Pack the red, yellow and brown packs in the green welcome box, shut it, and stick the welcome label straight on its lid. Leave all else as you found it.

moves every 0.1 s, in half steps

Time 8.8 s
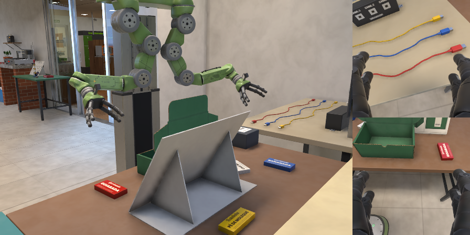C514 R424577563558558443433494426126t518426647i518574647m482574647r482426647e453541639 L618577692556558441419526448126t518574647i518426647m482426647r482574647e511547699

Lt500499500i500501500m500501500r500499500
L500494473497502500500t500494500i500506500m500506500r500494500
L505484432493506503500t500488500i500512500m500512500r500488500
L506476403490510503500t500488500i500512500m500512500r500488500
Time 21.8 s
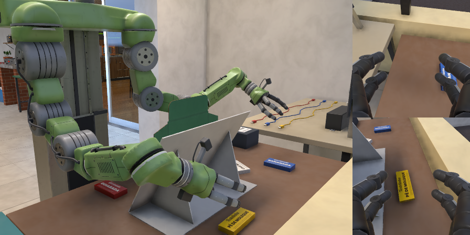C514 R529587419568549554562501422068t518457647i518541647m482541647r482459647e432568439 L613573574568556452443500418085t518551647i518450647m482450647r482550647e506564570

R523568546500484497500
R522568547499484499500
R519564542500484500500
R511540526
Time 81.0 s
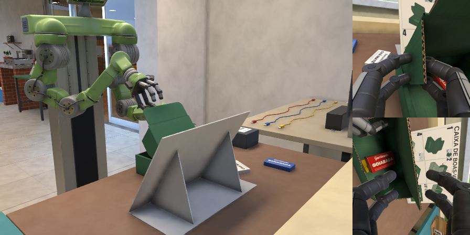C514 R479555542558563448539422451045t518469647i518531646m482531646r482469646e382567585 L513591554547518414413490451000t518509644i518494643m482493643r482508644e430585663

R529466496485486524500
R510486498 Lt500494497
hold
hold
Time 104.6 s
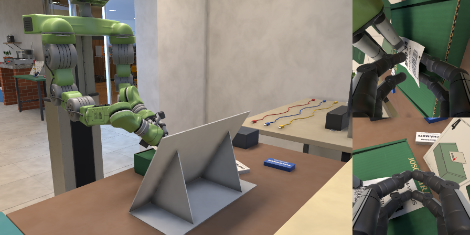C514 R497596520572561534544498410000t518495646i518508646m482507645r482494645e401563555 L483594536554564445455577546020t518520647i518484646m482484646r482519647e433575643

Rm500499500
Lt500498499i500504499m500504499r500496499
Lt500492498i500510496m500510496r500488496
Lt500488497i500516494m500515494r500482494
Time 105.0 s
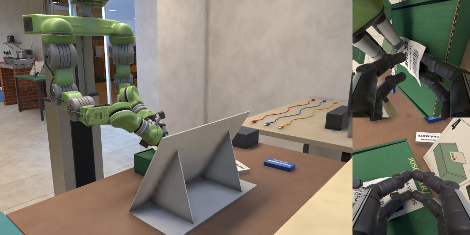C514 R497596520572561534544498410000t518495646i518508646m482508644r482495644e401563555 L483594537554564445455577546017t518519646i518486645m482486646r482518646e433575643

Rr500503500 Lt500492498i500510496m500510496r500488496
Rm500498500 L495496504t500497500i500503500m500503500r500496499
L494494505i500498502m500498502r500501501
L492492507t500501501i500497503m500498502r500502501
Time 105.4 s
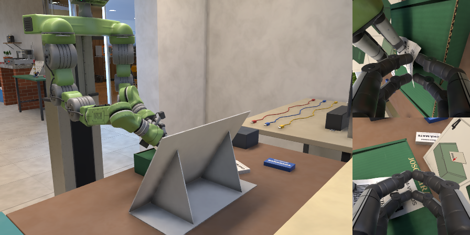C514 R497596520572561534544498410000t518495646i518508646m482508644r482495644e401563555 L482593537554564445455577546003t518513645i518494643m482494643r482511645e433575643

L492494507m500498501
L491494508i500498502m500498501
L489492509m500498501
L489492509i500499501
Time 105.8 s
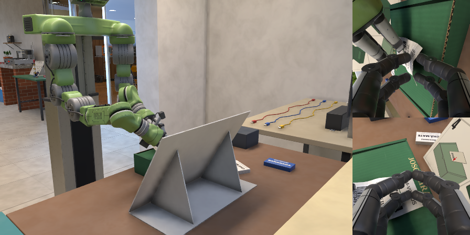C514 R497596520572561534544498410000t518495646i518508646m482507644r482494644e401563555 L482593538554564445455577546007t518514646i518492645m482492645r482513646e433575644

L489490512t501499500r500499500
L486490515m500499501
L486490515
Lt500504499i500491500m500491501r500505499
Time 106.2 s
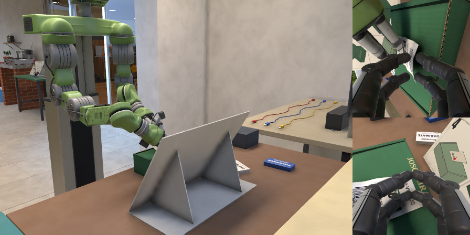C514 R497596520571561534544499410000t518495646i518508646m482507644r482495644e401563555 L479592540554564445455577546007t519514646i518491646m482491646r482512647e432575646

R498530504m500499500 Lt500504500i500491501r500506500
Rm500499500r500501500 Lt500505501i500491501m500491501r500507501
Lt500502501r500504501
Lr500502500
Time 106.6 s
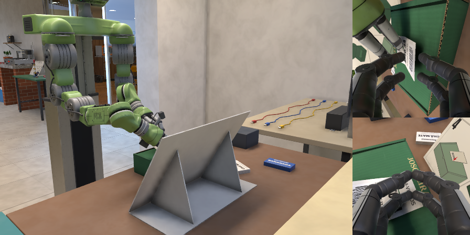C514 R497596520572561534544498410000t518495646i518508646m482508644r482495644e401564555 L479591540554564445455577546021t519519647i518482647m482482647r482519647e432575646

Lm500499500
Rt500503499r500501501
Rm500500501 L502502496
hold
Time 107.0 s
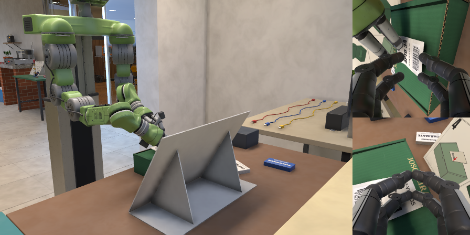C514 R497596520572561534544498410000t518495646i518508646m482508644r482495644e401564555 L479591540554564445455577546022t519519647i518481647m482481647r482519647e432575646

hold
hold
R499522520503514503500 L531486523489492509500t500505500i500495500m500495500r500505500
R495516536503526503500t500502499m500501501 L559472547479484518500t500511500i500489500m500490500r500510500
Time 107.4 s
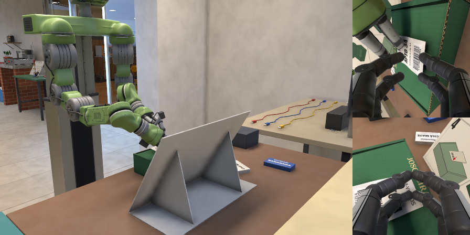C514 R497596520573561531541498409000t518495646i518508646m482509644r482496644e400564557 L481591541553564445452577543023t519520647i518481647m482480647r482520647e432575647

R481514551503520503500 L571462560474482522500t500515500i500484500m500485500r500515500
R466514556503510503500m500498500 L571460563474482522500t500515500i500485500m500485500r500515500
R455514555m500496500r500501500 L569462562474482522500
R452514552m500495499r500502500 L568462560476480521500
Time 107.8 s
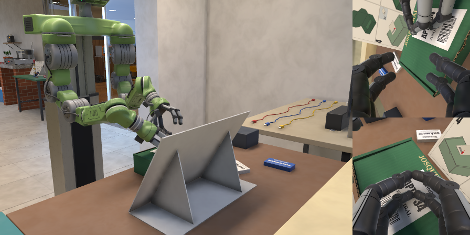C514 R492596530576561524531498405000t518495646i518508646m482511645r482496645e390568569 L496583554550562439435573521056t519537647i518465647m482464647r482536647e434575655

R462514551m500494499 L567462559476480521500
R478514551 L568462557476480521500e510498512
R507512539m500494499r500502499 L570464559474482522500i500499500e514496509
R531512521r500503499 L564466556476482521500e514494507
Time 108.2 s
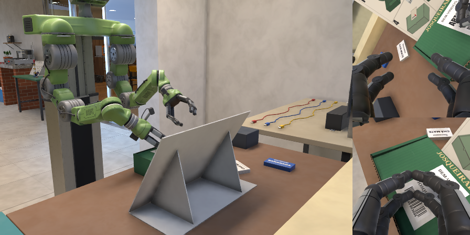C514 R488596539575561524531498405000t518495646i518508646m482509645r482496645e384570576 L511574566549558435422563498060t519538647i518463647m482462647r482538647e436574658

R544510493 L541480535486488512500e508494503
R547510469e524496482 L516494512495496504500e504500499
R548510455r500503499
R547510451
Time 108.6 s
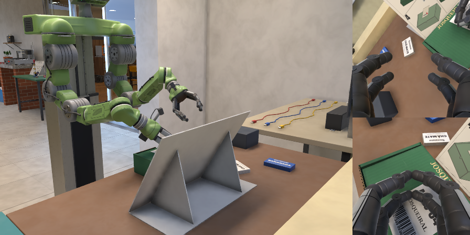C514 R497596534575561525532499405000t518495646i518508646m482507645r482495645e393568569 L516572571548557434419558491060t519538647i518462647m482462647r482538647e438573659

R540510449
R529510451m500499500
R501512452
R471512454
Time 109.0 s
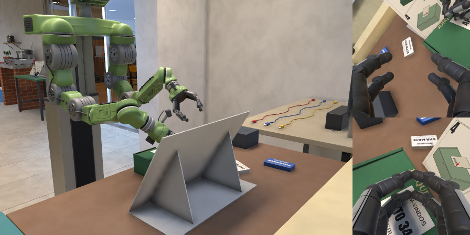C514 R503595524575561525532500405000t518495646i518508646m482507645r482493646e400565561 L516572570549557434419558491060t519538647i518462647m482462647r482538647e438573659

R453512461
R448514474
R446514502
R447514530
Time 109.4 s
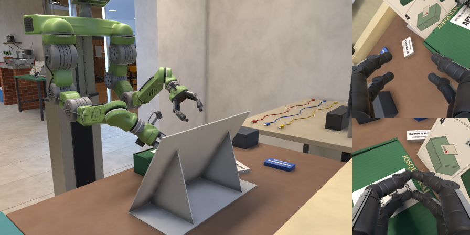C514 R494596519576561525531499405000t518495646i518508646m482508645r482495645e395565561 L516572570549557434419558491060t519538647i518462647m482462647r482538647e438573659

R448514547m500497499
R448514553e457520548 L498498501e500498500
R448514553r500503499 Le500498500
R451510548t500502499i500497498
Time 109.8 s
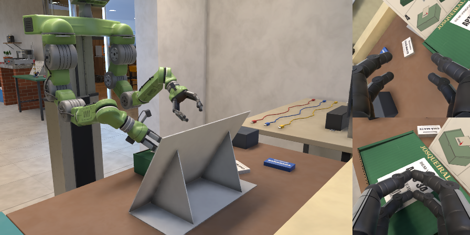C514 R483596529576561524531498405000t518495646i518508646m482509646r482496645e386569571 L516572570549557434419558491060t519538647i518462647m482462647r482538647e438573659

R465494530503500503500t500493501i500505500m500504501r500494501
R478474511503502503500t500477502i500521502m500519502r500477503
R489456499503504500500t500472501i500530501m500529501r500466501
R490454498t500473499i500527500m500526500r500470500
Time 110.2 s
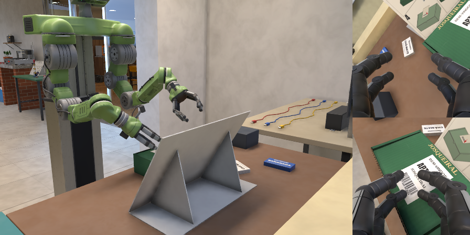C514 R478592532575562523529500404031t518476648i518523648m482523647r482479648e382568576 L516572570549557434419558491060t519538647i518462647m482462647r482538647e438573659

R493470501500502500500i500516499r500482499
R496488501t500493499
Ri500502500m500502500r500498500
hold
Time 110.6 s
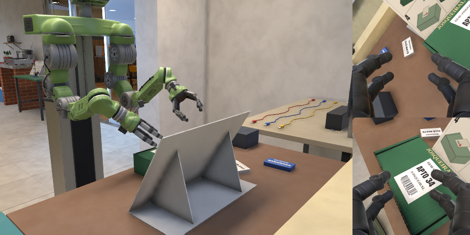C514 R477588532576562522528500404061t518461646i518539647m482539647r482461647e382566576 L516572570549557434419558491060t519538647i518462647m482462647r482538647e437573659

hold
Ri500499500m500499500r500501500
L497498503
L495498504
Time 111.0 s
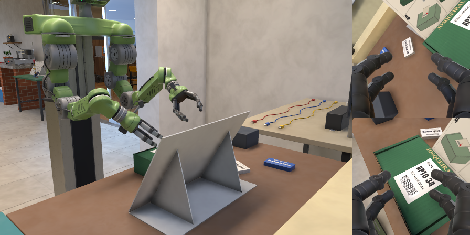C514 R477588532576562522528500404061t518461646i518539647m482538647r482462647e382566576 L516572570549557434419558491060t519538647i518462647m482462647r482538647e437573659

hold
hold
hold
R476478478500500497500
R451456455502500496500e500496482 Le500498500
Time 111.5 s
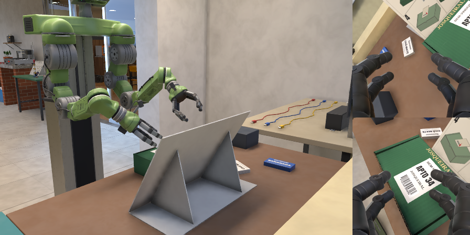C514 R476586530576561522528500404061t518461646i518538647m482538647r482462647e382566575 L516572570549557434419558491060t519538647i518462647m482462647r482538647e437573659

R440448446502500496500e500494473
R441448445502500496500e501488470
R441448445502500496500 Le503504497
R445452449
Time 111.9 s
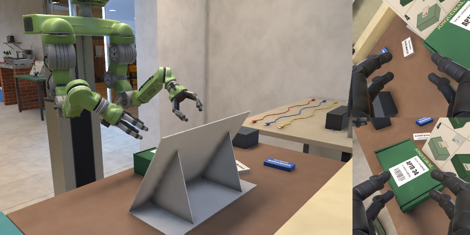C514 R463575518578558523528500404061t518461646i518538647m482538647r482462647e381563570 L516572570549557434419558491060t519538647i518462647m482462647r482538647e437573659

R465470469500498497500
R488486489
R498496501500500500500
hold
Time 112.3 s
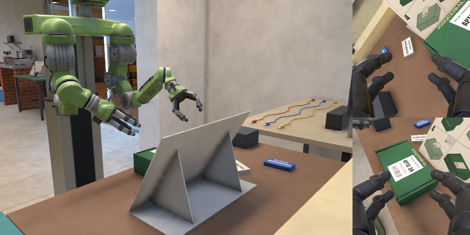C514 R459572514579557523529500404061t518461646i518538647m482538647r482462647e381561567 L516572570549557434419558491060t519538647i518462647m482462647r482538647e437574659

hold
R498500501
hold
hold
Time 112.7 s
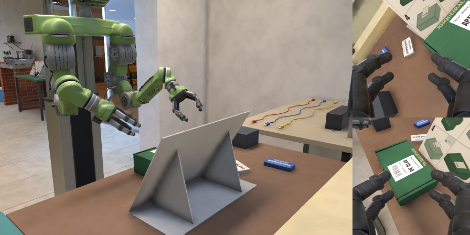C514 R459572514579557523528500404061t518461646i518538647m482538647r482462647e381561567 L516572570549557434419558491060t519538647i518462647m482462647r482538647e437574659

hold
hold
hold
hold
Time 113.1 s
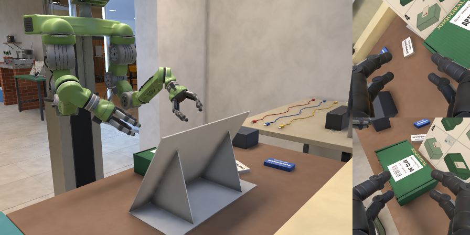C514 R459572514579557523528500404061t518461646i518538647m482538647r482462647e381561567 L516572570549557434419558491060t519538647i518462647m482462647r482538647e437574659

hold
hold
